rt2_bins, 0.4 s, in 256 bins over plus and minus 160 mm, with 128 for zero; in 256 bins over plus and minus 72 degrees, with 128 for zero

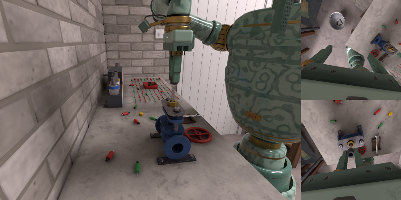R 496 -68 239, 0 0 -100, -35 -94 0, 21. L 513 231 356, 0 0 -100, 0 -100 0, 110. Base. Camera 771 288 334, -45 -82 -35, -88 48 0

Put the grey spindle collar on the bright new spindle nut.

0 128 128 118 128 128 128 232 128 128 128 128 128 128 0 128 128 128
